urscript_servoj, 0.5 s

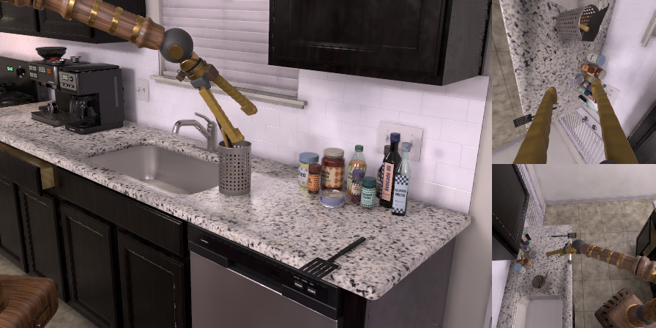R joints -19 5 108 19 29 30, 790 322 310, 55 36 -75, 24 79 56, 97. Camera 981 -1224 684, -11 94 -31, 99 12 1
servoj([-0.3350, 0.0795, 1.8835, 0.3387, 0.5013, 0.5266])
rq_move(78)

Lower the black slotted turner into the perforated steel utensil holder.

servoj([-0.1682, 0.1429, 1.8847, 0.6460, 0.5582, 0.4899])
